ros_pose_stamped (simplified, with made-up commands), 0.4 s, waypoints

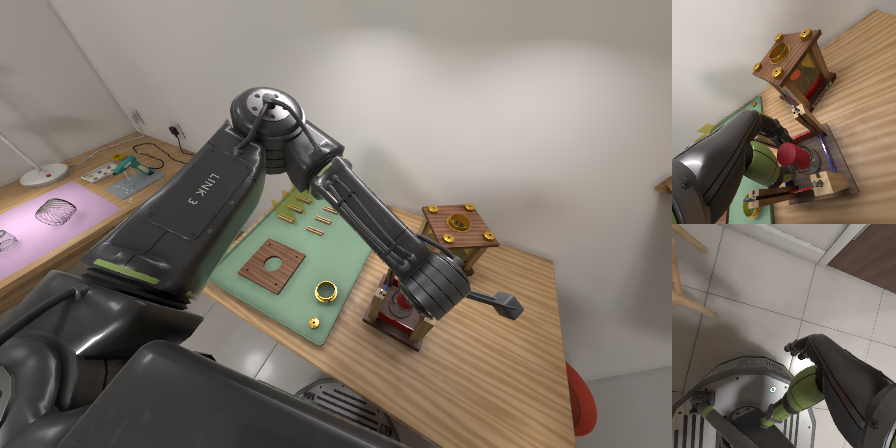R -63 -312 445, 37 52 -77, -37 -67 -64, 96, tips 15 -12 123, 21 106 124, 4 106 125, -13 107 122, -28 104 102. L 355 -59 971, -3 1 -100, -100 0 3, 31, tips 16 -22 124, 24 -67 126, 6 -69 125, -10 -42 56, -22 -42 51. Base. Head 19 48. Camera 94 24 1425, 63 22 -74, 32 -95 0
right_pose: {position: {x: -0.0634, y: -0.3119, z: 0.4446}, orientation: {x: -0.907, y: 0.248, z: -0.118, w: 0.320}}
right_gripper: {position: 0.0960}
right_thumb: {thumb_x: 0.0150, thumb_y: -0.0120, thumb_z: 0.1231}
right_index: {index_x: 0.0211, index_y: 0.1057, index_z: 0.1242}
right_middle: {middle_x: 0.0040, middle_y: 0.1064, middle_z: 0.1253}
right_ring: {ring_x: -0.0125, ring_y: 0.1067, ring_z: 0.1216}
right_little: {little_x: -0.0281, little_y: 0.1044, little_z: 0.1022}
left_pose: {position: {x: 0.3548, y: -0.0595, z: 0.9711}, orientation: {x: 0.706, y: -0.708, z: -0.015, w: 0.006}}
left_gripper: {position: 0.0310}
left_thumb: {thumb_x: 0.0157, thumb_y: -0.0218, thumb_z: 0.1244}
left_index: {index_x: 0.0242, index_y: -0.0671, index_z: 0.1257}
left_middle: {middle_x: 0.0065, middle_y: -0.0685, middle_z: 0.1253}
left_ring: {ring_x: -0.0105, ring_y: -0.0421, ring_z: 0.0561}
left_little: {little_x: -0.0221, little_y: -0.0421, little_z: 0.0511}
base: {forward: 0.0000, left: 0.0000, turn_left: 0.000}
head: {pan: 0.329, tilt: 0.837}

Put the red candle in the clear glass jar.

right_pose: {position: {x: -0.0637, y: -0.3115, z: 0.4450}, orientation: {x: -0.907, y: 0.248, z: -0.118, w: 0.320}}
right_index: {index_x: 0.0211, index_y: 0.1056, index_z: 0.1243}
right_ring: {ring_x: -0.0126, ring_y: 0.1067, ring_z: 0.1216}
left_pose: {position: {x: 0.3549, y: -0.0595, z: 0.9406}, orientation: {x: 0.707, y: -0.707, z: -0.012, w: 0.002}}
left_gripper: {position: 0.0166}
left_thumb: {thumb_x: 0.0171, thumb_y: -0.0369, thumb_z: 0.1213}
left_index: {index_x: 0.0229, index_y: -0.0588, index_z: 0.1237}
left_middle: {middle_x: 0.0063, middle_y: -0.0614, middle_z: 0.1231}
left_ring: {ring_x: -0.0098, ring_y: -0.0416, ring_z: 0.0563}
left_little: {little_x: -0.0217, little_y: -0.0421, little_z: 0.0512}
base: {forward: 0.0002, left: -0.0005, turn_left: 0.000}
